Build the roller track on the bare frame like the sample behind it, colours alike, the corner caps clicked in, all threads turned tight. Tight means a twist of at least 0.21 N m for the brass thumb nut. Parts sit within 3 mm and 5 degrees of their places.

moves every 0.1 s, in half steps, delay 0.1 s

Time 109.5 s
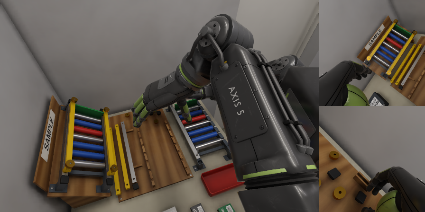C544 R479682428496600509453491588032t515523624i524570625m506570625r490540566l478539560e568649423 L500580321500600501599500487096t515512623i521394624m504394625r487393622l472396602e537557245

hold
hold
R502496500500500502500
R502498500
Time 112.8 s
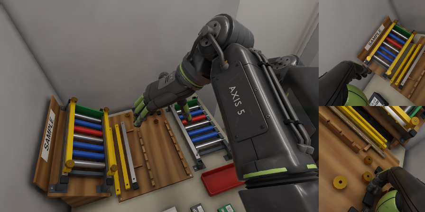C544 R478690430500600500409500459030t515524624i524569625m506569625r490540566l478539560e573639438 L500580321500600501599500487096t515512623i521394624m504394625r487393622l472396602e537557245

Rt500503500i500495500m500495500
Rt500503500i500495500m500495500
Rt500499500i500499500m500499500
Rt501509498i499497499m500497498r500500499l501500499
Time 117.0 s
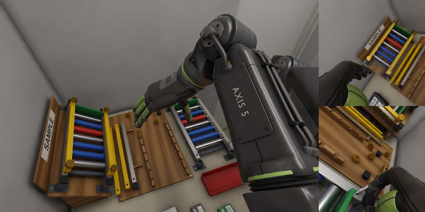C544 R506683440499600499405499468017t515529624i522561625m506561624r490543556l478542551e603631455 L501579320500600501599500487096t515512623i521394624m504394625r487393622l472396602e537557245

R502488500t504529489i498486495m500486494
Rt503528490m500487494
Rt502527491i498487496m500488495
Rt502526491
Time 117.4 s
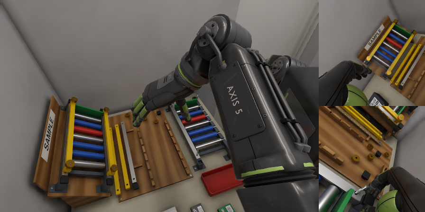C544 R506682440500600499405500468018t516528624i523562625m506561625r490543556l478542551e604630455 L500580321500600500599500487096t515512623i521394624m504394625r487393622l472396602e537557245

Rt502525491
Ri498487496m500488495
R501494498t502524492
R503490497500500498500
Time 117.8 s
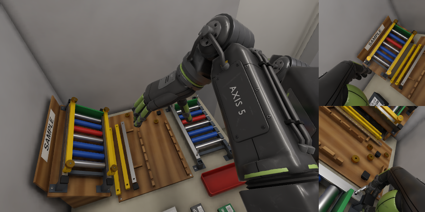C544 R506681440500600499405499468018t515529624i524562626m506562625r490543556l478542551e604630455 L500579321500600501599500487096t515512623i521394624m504394625r487393622l472396602e537557245

R504486499i498488495m499488495
R504484499
R501486498t502524492
R501492498
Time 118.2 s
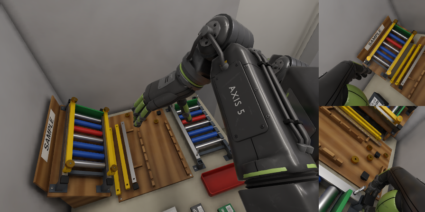C544 R506679440500600499405500468018t515528624i523562625m507562625r490543556l478542551e604629456 L500580321500600501599500487096t515512623i521394624m504394625r487393622l472396602e537557245

hold
hold
hold
R501500498502498500500
R499502496
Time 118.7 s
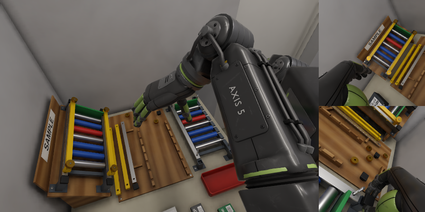C544 R506679440500600499405500468018t515528624i523562625m507562625r490543556l478542551e604629456 L500580321500600501599500487096t515512623i521394624m504394625r487393622l472396602e537557245

R499504496
R501504498
R501506498
R501508498
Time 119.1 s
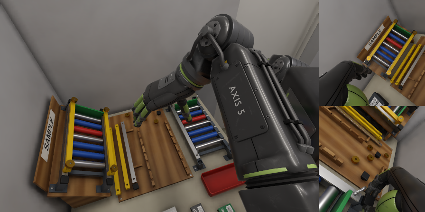C544 R506680440501600499405501467018t515528624i523562625m507562625r490543556l478542551e603629455 L500580321500600501599500487096t515512623i521394624m504394625r487393622l472396602e537557245

hold
hold
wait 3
R501498496
hold
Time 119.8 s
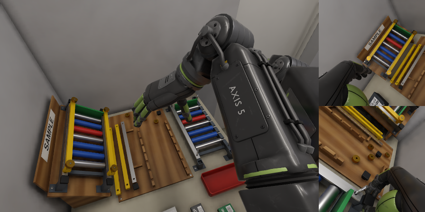C544 R506681440501600499405500467018t515528624i523562625m507562625r490543556l478542551e603630455 L500580321500600501599500487096t515512623i521394624m504394625r487393622l472396602e537557245

hold
hold
Rt501512497i499494499m499494498
Rt500501500i500499500m500499500
Rt500498500i500502500m500502500
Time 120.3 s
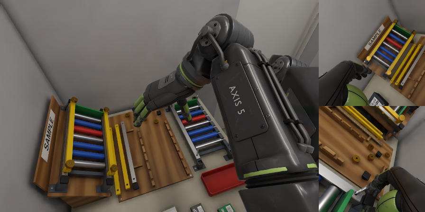C544 R506681440501600499405501467019t515528624i523562625m506562625r490543556l478542551e603630455 L500580321500600501599500487096t515512623i521394624m504394625r487393622l472396602e537557245

Rt500496500i500504500m500504500
Ri500505500m500505500
Rt500497500i500503500
Rt500500499i500502500m500503500r500498504l501498502
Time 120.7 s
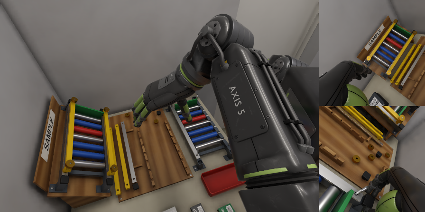C544 R506681440501600499405500467027t515524625i523566626m506566626r490543556l478542551e603630455 L500580321500600501599500487096t515512623i521394624m504394625r487393622l472396602e537557245

Rt500501500r500499504l500499503
Rt500502500i500501500r500498507l501498505
Rl500499503
R501496498r500500503
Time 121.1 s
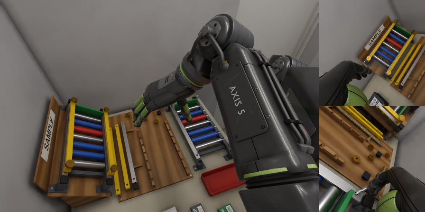C544 R506681440501600499405500467029t515524624i523568626m506568626r490541560l478540554e603630455 L500580321500600501599500487096t515512623i521394624m504394625r487393622l472396602e537557245

Rr500500502l500500502
R501494498r500500502
R502492500
R502488500l501500502
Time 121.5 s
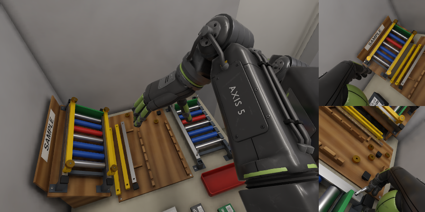C544 R506681440501600499405501467028t515525624i524568626m506568626r490541564l478540557e603630455 L500580321500600501599500487096t515512623i521394624m504394625r487393622l472396602e537557245

R503480497r500500501
R503480497
Rl500499501
R502494500
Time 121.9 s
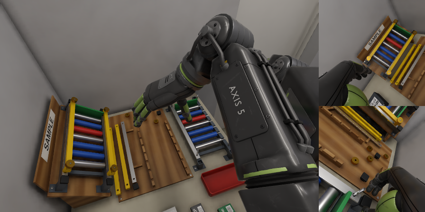C544 R506679440501600500405500467028t515525624i524568626m506568626r490541566l479540559e603629456 L500580321500600501599500487096t515512623i521394624m504394625r487393622l472396602e537557245

hold
hold
Rt500511500i500489500m500489500
Rt500506499i500497499m500497499l500500499
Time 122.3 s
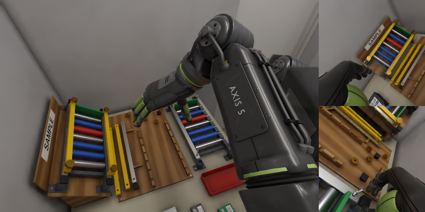C544 R506678440501600499405501467028t515525624i524568626m506568626r490541566l479539560e603629456 L500580321500600501599500487096t515512623i521394624m504394625r487393622l472396602e537557245

Rt500504500i500496500m500496500
Rt500504500i500496500m500495500
Rt500503500i500496500m500495500
Rt500504500i500495500m500495500l500500501
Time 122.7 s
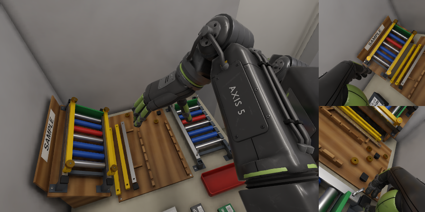C544 R506678440501600499405500467015t515532624i524562626m506562626r490541566l478539559e603629456 L500580321500600501599500487096t515512623i521394624m504394625r487393622l472396602e537557245

Rt500507498i499495499m500496498r500500499l501500500
Rt500502500i500499500m500499500r500499500
R501498498
Rr500500501
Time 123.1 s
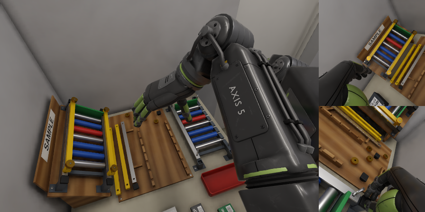C544 R506678440501600499405501467005t515537624i523557625m506557625r490540566l479539559e603629456 L500580321500600501599500487096t515512623i521394624m504394625r487393622l472396602e537557245

R501500498
R501502498
R501508498
R501514498
R503520497
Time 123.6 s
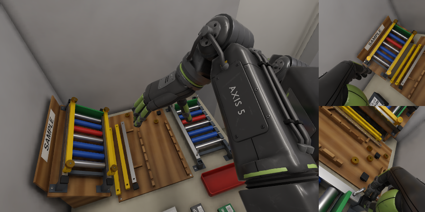C544 R506679440501600499405500467006t515536624i524557625m506557625r490540566l479539559e603629456 L500580321500600501599500487096t515512623i521394624m504394625r487393622l472396602e537557245

R503532497e497506497
R503526497
R504506499m500502501
R502492500
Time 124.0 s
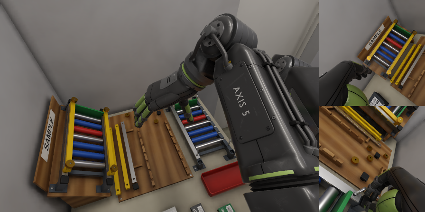C544 R506679440500600500405500468006t515536624i524557625m506556625r490540566l479539559e603629456 L501579320500600501599500487096t515512623i521394624m504394625r487393622l472396602e537557245

R501488498
R503486497
hold
hold
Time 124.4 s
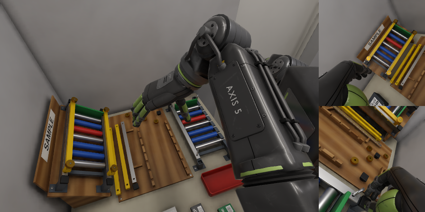C544 R506678440501600499405501467006t515536624i524557625m506558625r490540566l479539559e603628456 L500580321500600500599500487096t515512623i521394624m504394625r487393622l472396602e537557245

hold
hold
hold
Rt500494500i500506500m500506500
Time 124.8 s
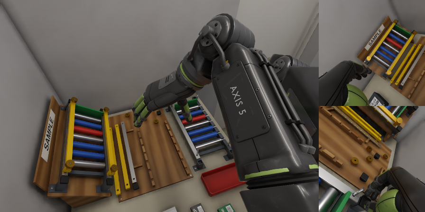C544 R506678440501600499405500467006t515536624i524557625m506558625r490540566l479539559e603628456 L501580321500600501599500487096t515512623i521394624m504394625r487393622l472396602e537557245

Rt500489500i500511500m500511500
hold
hold
hold
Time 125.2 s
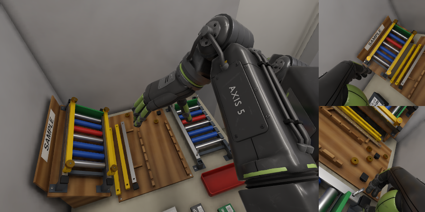C544 R506678440501600499405500467024t515528624i524567625m506567625r490540566l479539559e603628456 L500580321500600501599500487096t515512623i521394624m504394625r487393622l472396602e537557245

hold
R501500498
R500508498
R500518498
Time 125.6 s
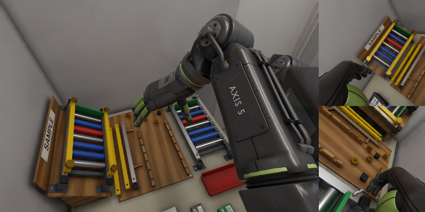C544 R506678440501600499405500467028t515526624i524568625m506569625r490540566l479539559e603628456 L500580321500600501599500487096t515512623i521394624m504394625r487393622l472396602e537557245

R501518498
R501512498
R501504498500500500500
R501500498
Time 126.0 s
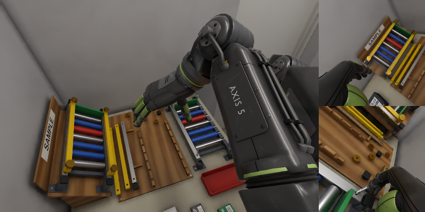C544 R506682440501600499405501467028t515525624i524568625m506569625r490540566l479539559e603629455 L500580321500600501599500487096t515512623i521394624m504394625r487393622l472396602e537557245

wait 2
Rt500505500i500495500m500495500
hold
Rt500501500i500495500m500495500
Ri500495500m500495500
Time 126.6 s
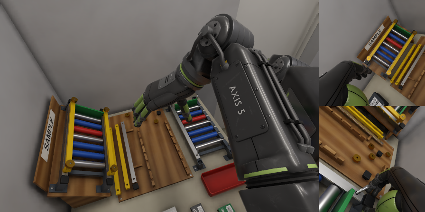C544 R506682440501600499405501467025t515526625i524566626m506566625r490540566l479539559e603630455 L500580321500600501599500487096t515512623i521394624m504394625r487393622l472396602e537557245

Rt500499500i500495500m500495500
Rt500502500i500499500m500499500
Rt501514497i499495498m500496498r500500498
Rt502525492i498491496m499492495r500500497l500500498
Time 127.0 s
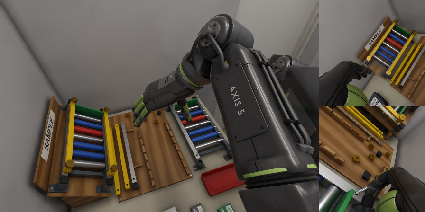C544 R506682440501600499405501467022t515525625i524562626m506561626r490540566l479539559e603630455 L500580321500600501599500487096t515512623i521394624m504394625r487393622l472396602e537557245

Rt503531489i498487495m499488494
Rt503529489i498486495m499487494r500500497l501500497
Ri498485495r500500497
Rl501501497
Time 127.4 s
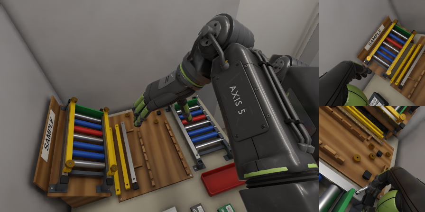C544 R506682440501600499405501467018t515528624i524562625m506561625r491540563l479539557e603630455 L501580321500600501599500487096t515512623i521394624m504394625r487393622l472396602e537557245

Rr499500497
hold
R501494498t503527491i498487495m500488495r500500497l500500498
Rt502526491
Rt502525491r500501498l500501498
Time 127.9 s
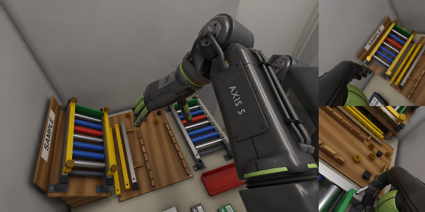C544 R506682440501600499405501467018t515528624i524561625m506561625r490540559l479540554e603629455 L500580321500600501599500487096t515512623i521394624m504394625r487393622l472396602e537557245

Ri498488496m499489495
Rt502524492r499501499l500501499
hold
Rt502518495i498491497m499492497r500501499
Rt500506499i499497499m500497499
R501494498t500499500i500501500m500501500r500500501
Rt500497500i500503500m500503500r500499501
Rt500496500i500505500m500505500
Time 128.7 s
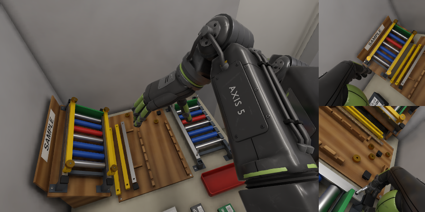C544 R506682440501600499405501467021t515526625i524562626m507562626r490542557l479541551e603629455 L500580321500600501599500487096t515512623i521394624m504394625r487393622l472396602e537557245

Rt500495500i500507500m500508500r500500503l500499504
Rt500498500m500506500r500500504l500499503
Rt500501500l500499506
hold
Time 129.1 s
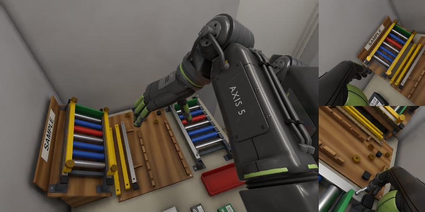C544 R506682440501600499405501467033t515522625i524569626m507570625r490541560l478540554e603629455 L501580321500600501599500487096t515512623i521394624m504394625r487393622l472396602e537557245

Rr500500502l501499504
Rr500500502l500500502
R501496498r500500502
R501492496r500500502l500500501
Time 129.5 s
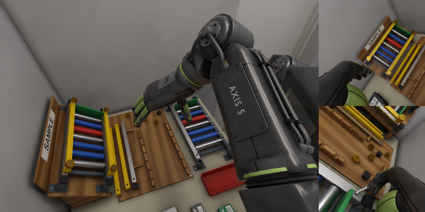C544 R506682440501600499405501467032t515524625i524570626m507570625r490541563l478539559e603629455 L500580321500600501599500487096t515512623i521394624m504394625r487393622l472396602e537557245

R490474494r500500502
R477460489502500500500
R447474476504502501500r500500501
R422494465507504503500
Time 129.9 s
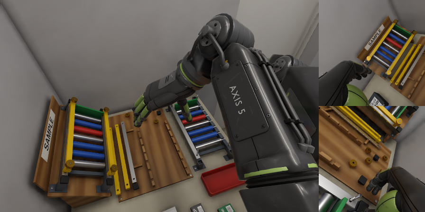C544 R502677438501600500405501468032t515524625i524570626m507570625r490541565l478539560e600629455 L501580321500600501599500487096t515512623i521394624m504394625r487393622l472396602e537557245

R410504460507504503500
R409504462509504502500
R409504462509502504500
R409504462509502504500
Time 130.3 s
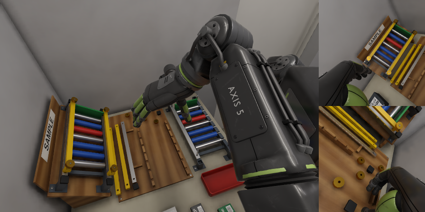C544 R482678430500600505405502470032t515524625i524570626m507570625r490540566l478539560e582635446 L500580321500600501599500487096t515512623i521394624m504394625r487393622l472396602e537557245

R411506462509504504500
R413506463509504504500
R427518468507504504500
R447528476507502504500
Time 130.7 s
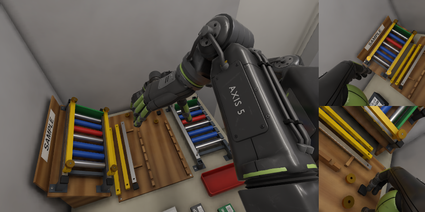C544 R462680423498599511404501472032t515524625i524570626m507570625r490540566l478539560e563635432 L500580321500600501599500487096t515512623i521394624m504394625r487393622l472396602e537557245

R474520488
R495504497
hold
hold
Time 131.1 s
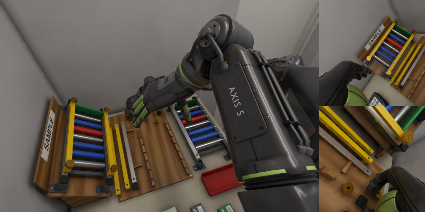C544 R456683420497599514404501473032t515524625i524570626m507570625r490540566l478539560e556634425 L500580321500600501599500487096t515512623i521394624m504394625r487393622l472396602e537557245

hold
hold
R502500500
hold
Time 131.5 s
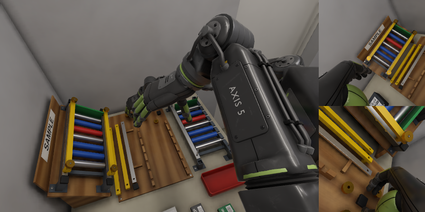C544 R456684421497599514404501473032t515524625i524570626m507570625r490540566l478539560e556634425 L500580321500600501599500487096t515512623i521394624m504394625r487393622l472396602e537557245

R502498500
hold
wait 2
R502510500
R502524500
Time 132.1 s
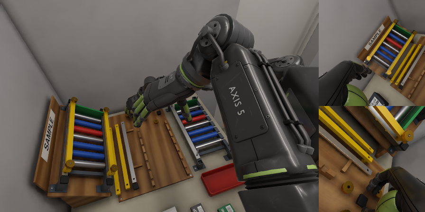C544 R456684421497599514404500473032t515524625i524570626m507570625r490540566l478539560e556634425 L500580321500600501599500487096t515512623i521394624m504394625r487393622l472396602e537557245

R501528498
R501522498
R502510500
hold
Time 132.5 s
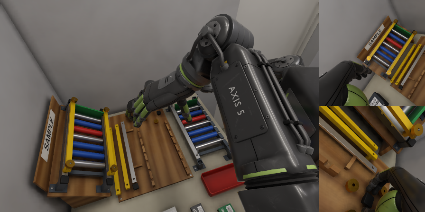C544 R456690421497599514404501473032t515524625i524570626m507570625r490540566l478539560e556635423 L500580321500600501599500487096t515512623i521394624m504394625r487393622l472396602e537557245

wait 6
Rt500506500i500494500m500495500
hold
Rt500506500i500494500m500494500
R504496499t500506500i500494500m500494500
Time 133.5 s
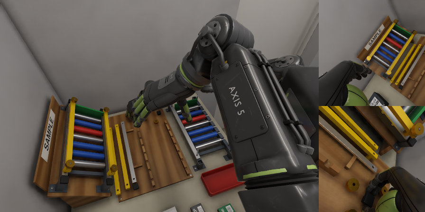C544 R456690421497599514404501473024t515528625i524566626m507567626r490540566l478539560e556635423 L500580321500600501599500487096t515512623i521394624m504394625r487393622l472396602e537557245

Rt500502499i500498499m499499499
Rt501510497i499495498m499496498r500500499l501500499
Rt502519493i498492497m499493496r500500497l501500497
R501496498t503525491i498488496m500489495
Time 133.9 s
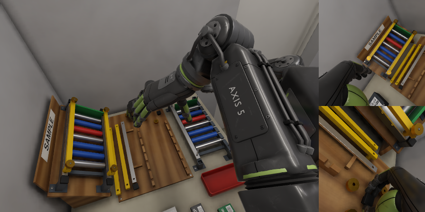C544 R456690421497599514404501473021t515528625i524564625m506565625r490540565l479539560e556635423 L500580321500600501599500487096t515512623i521394624m504394625r487393622l472396602e537557245

R507482494t502523492m500489496r500500497l501500497
R514456489r500500497l501500497
R530448472
R555458448r500500497l500500498
